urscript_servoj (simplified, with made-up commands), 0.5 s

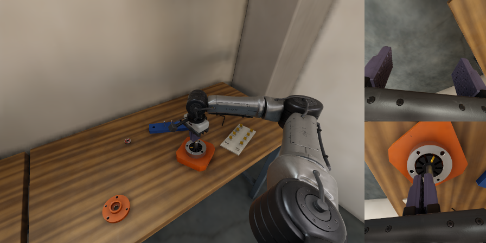R joints 104 111 -107 116 -96 89 -47, 264 -593 997, -1 0 -100, 80 -60 0, 3. L joints 101 27 -86 97 100 -98 71, 517 82 1158, 0 0 -100, 0 -100 0, 94. Torso joints 358. Base. Head -75 40. Camera 182 -82 1517, 20 -74 -65, -97 -26 0
right: servoj([1.8083, 1.9405, -1.8645, 2.0277, -1.6796, 1.5503, -0.8211])
right: rq_move(248)
left: servoj([1.7558, 0.4690, -1.5010, 1.6852, 1.7540, -1.7035, 1.2347])
left: rq_move(0)
set_torso([0.358])
set_base([0.000, 0.000, 0.0000])
set_head([-1.3083, 0.7017])

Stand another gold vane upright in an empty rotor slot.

right: servoj([1.7780, 1.9017, -1.9102, 2.0267, -1.6958, 1.4775, -0.8861])
right: rq_move(255)
